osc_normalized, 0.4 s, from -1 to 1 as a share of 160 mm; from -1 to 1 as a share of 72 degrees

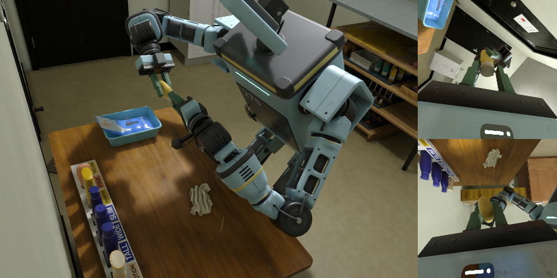R 426 -126 1008, 7 79 -61, -99 -2 -14, 25. L 428 -63 1011, 0 -100 1, 34 1 94, 40. Base. Camera 899 719 1598, -48 -61 -62, -82 57 7

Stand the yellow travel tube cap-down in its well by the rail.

[-0.003, -0.002, -0.001, 0.000, 0.002, 0.001, 0.62, 0.001, 0.029, 0.000, 0.000, 0.000, 0.000, 0.21, 0.000, 0.000, 0.000]
